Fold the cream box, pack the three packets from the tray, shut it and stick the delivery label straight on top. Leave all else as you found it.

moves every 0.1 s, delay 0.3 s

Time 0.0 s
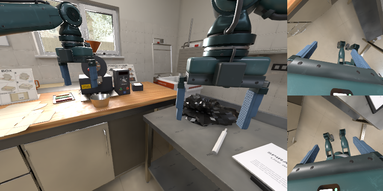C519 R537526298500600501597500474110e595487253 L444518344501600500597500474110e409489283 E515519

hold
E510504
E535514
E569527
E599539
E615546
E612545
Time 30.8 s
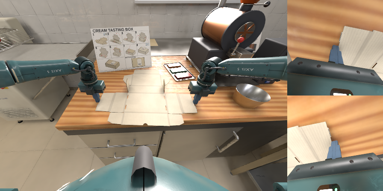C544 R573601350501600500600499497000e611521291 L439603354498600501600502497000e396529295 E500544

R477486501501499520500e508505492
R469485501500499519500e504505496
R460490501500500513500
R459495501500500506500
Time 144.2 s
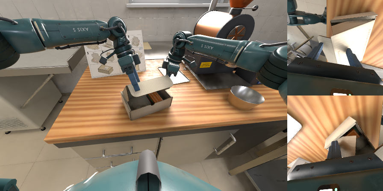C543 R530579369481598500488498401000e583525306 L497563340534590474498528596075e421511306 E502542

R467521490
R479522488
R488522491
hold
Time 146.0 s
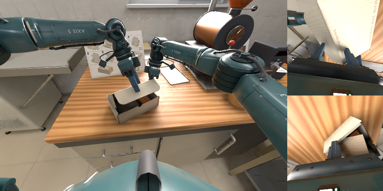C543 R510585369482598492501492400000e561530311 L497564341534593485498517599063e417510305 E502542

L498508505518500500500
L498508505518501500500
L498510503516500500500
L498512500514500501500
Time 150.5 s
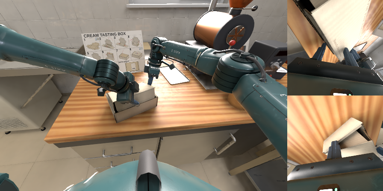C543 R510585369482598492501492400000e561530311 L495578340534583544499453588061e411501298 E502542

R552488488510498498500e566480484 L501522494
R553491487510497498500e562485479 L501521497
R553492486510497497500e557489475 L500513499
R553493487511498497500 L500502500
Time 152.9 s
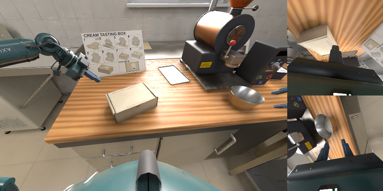C543 R624562319512582555490557418040e636542218 L449568359554581522496476597000e384519280 E502542

R544495466506510498500e483516473
R545496466506510498500e483515475
R545496466505510498500e484514479
R544496466505510498500e486513484
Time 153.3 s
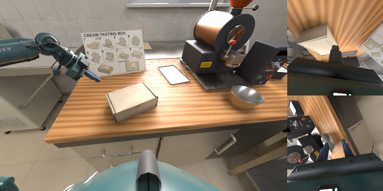C543 R645560302523577560479564426040e629551202 L449568359554581522496476597000e384518281 E502542

R545495465506510498500e487511486
R544496465506510499500e489509489
R544495465505510499500e491507492
R541496468505509498500e494505495
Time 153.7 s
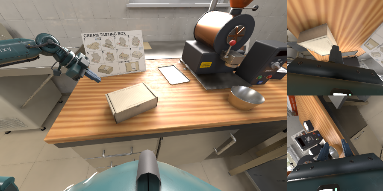C543 R662559289532572562471570434040e622557193 L449568359554581522496476597000e384519281 E502542

R527498479503506498500e496504497
hold
hold
hold
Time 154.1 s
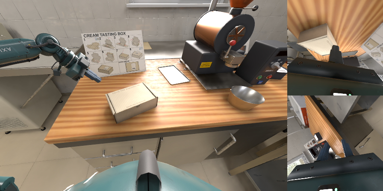C543 R683557272543565562463576446040e618561189 L449568359554581523496476597000e384519281 E502542

hold
hold
hold
L501500498
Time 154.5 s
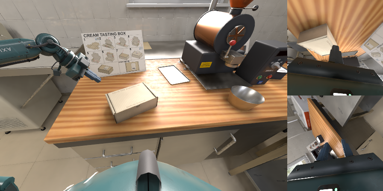C543 R685557271545564562463577448040e618561189 L449568359554581523496476597000e384519281 E502542

hold
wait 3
B500497503
B501493507
B501488511
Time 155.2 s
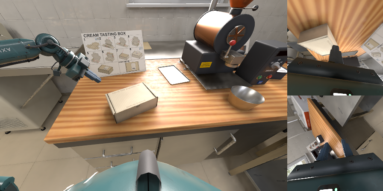C543 R685557271545564562463577448040e618561189 L449568358554581523496476597000e383519280 E502542

B501484515
B502480519
B502476523
B503473526
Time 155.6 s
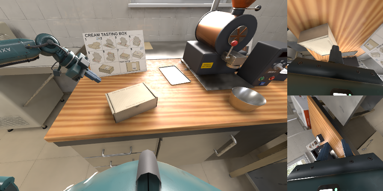C543 R685557271545564562463577448040e617561188 L449568358554581522496476597000e383519281 E502542

B503470529
B503467531
B503465533
B504463535
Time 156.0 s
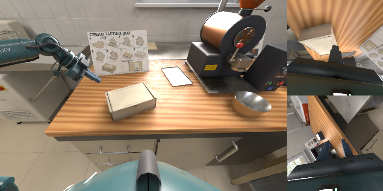C543 R685557271545564562463577448040e616561188 L449568358554581523496476597000e382519282 E502542

B504462536
B504462537
B504462537
B505463536
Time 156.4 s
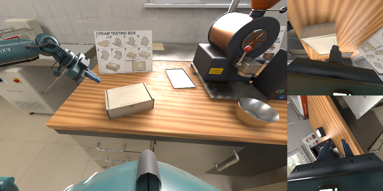C543 R685557271545564562463577448040e616561187 L449568358554581523496476597000e382519282 E502542

B504464535
B504465534
B503466532
B503469529
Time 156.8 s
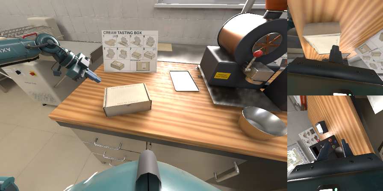C543 R685557271545564562463577448040e618561189 L449568358554581523496476597000e383519280 E502542

B503472526
B502476523
B502480520
B502484516
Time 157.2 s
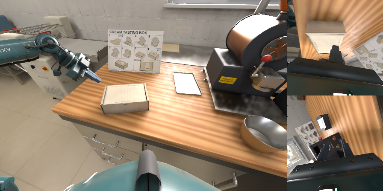C543 R685557271545564562463577448040e616561188 L449568358553581523496476597000e382519281 E502542

B501487512
B500492508
B500496504
hold
